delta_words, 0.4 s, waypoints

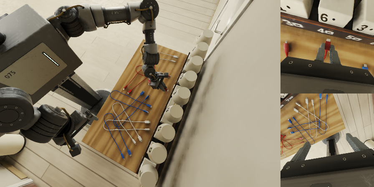R -252 518 38, 0 100 0, -67 0 -74, 110. L 135 838 342, 55 79 -27, -45 0 -90, 16. Camera 1728, -4 94 34, 100 4 0

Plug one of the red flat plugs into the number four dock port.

R left 1 L right 2 down 2 away 1 tipaway 0 close 16
